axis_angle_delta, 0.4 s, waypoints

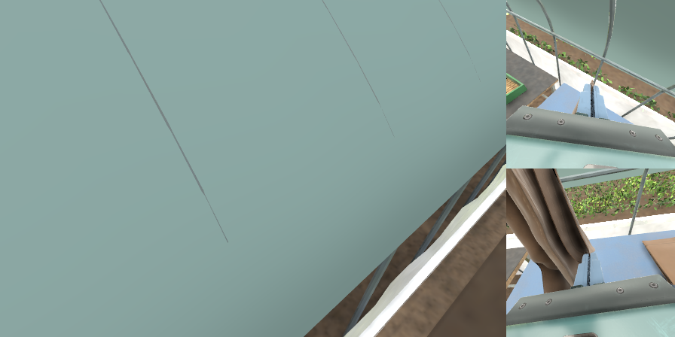R 574 -7 281, 92 3 -38, 7 -99 8, 2. L 635 70 599, 83 34 -43, 38 -92 0, 3. Base. Camera 1344 -1074 1065, -57 49 -66, 64 77 2

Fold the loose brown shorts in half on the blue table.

right position: -1.7 -4.6 2.3; rotation: -0.94 0.19 0.29 12.9; gripper: 0.0
left position: -1.7 1.3 -0.7; rotation: -0.07 0.27 -0.96 6.9; gripper: 0.0
base: 0.0 0.0 0.0
